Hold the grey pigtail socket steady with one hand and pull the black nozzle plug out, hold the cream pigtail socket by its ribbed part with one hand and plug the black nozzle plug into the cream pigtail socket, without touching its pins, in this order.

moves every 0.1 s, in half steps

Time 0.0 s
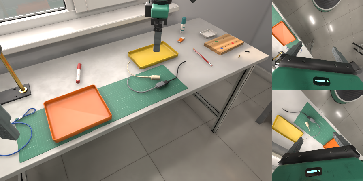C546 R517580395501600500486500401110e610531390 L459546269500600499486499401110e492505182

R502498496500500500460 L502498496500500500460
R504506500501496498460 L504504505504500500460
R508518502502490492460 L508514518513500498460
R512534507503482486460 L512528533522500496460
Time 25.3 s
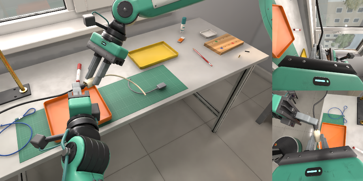C546 R466590354453575454425494566023e582527390 L458585347469503595516402509009e483599203

hold
hold
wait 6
L504498500499498502500
L506498501498498504500
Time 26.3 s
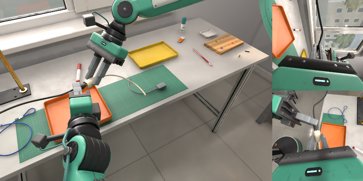C546 R466590354453575454425494566023e582527390 L458585347468504595517402510009e483599203

L506498501
L505498503
L505500503
L505500503500500500500
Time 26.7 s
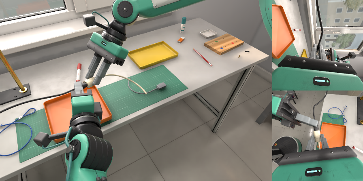C546 R466590354453575454425494566023e582527390 L458585348468504595517402510009e483599204

L508498502
L508498502
hold
hold
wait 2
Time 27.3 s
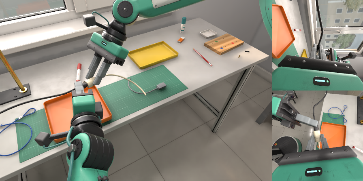C546 R466590354453576454425494566023e582527390 L459585348467504594517402510009e483600204

L511498506
L513500509
L515500510
L515500510500502500500
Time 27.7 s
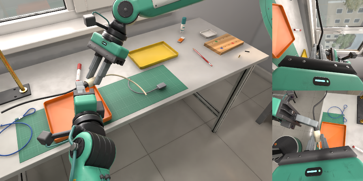C546 R466590355453576455425494566023e582526390 L459586349467504594517402511009e484600205

L515500510
L517500511
hold
hold
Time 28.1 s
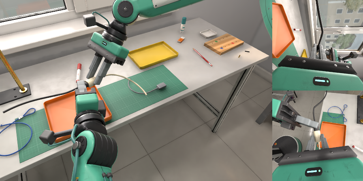C546 R466590355454576455425494566022e582526390 L460586350466504594517402511009e485601206

L508496502
L504494497
L499494493
L498496490
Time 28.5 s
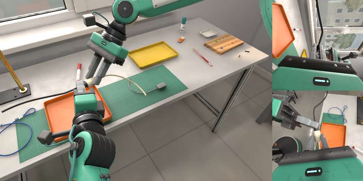C546 R466590354453575454425494566022e582527390 L459586349467504594517402511009e484600205

L498496492
hold
hold
hold
L500496496500500500519
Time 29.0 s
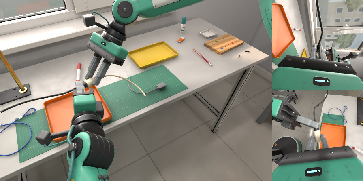C546 R466590354453575454425494566022e582527390 L459585349468504595517402511009e483599205

hold
hold
hold
L506498485
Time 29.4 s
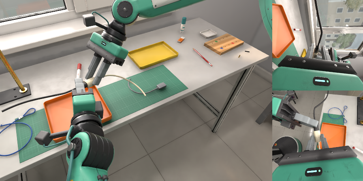C546 R466590354453575454425494566022e582527390 L459585349468505595517402511028e483599204

L513496464
L514494435
L509490412
R498498508 L497486403
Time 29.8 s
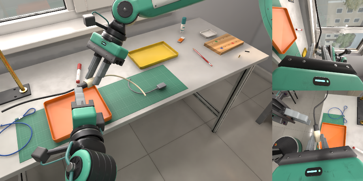C546 R466590354453575454425494566022e582527390 L461585339468505594517402511028e481601193

R490498531 L484482407
R489502558500494500500 L477484424
R495508577502484501500 L478488443
R507512572502474501500 L487492466
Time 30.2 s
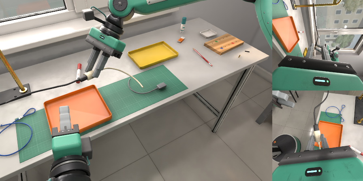C546 R464591365456575452422494562022e580531392 L457582320468505594517402511028e478598176

R522514548504468502500 L495494484
R534514530506464501500
R538512523506462501500
R536512522504460500500
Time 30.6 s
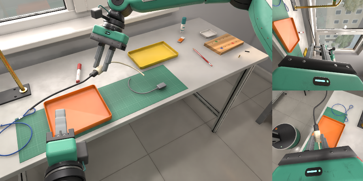C546 R469594374469577444409491539022e578536393 L456582318468505595517402511028e477597174

R536514522504462500500
R538514523504462500500
R538514523504462502500
R538514523505462503500 L504496497
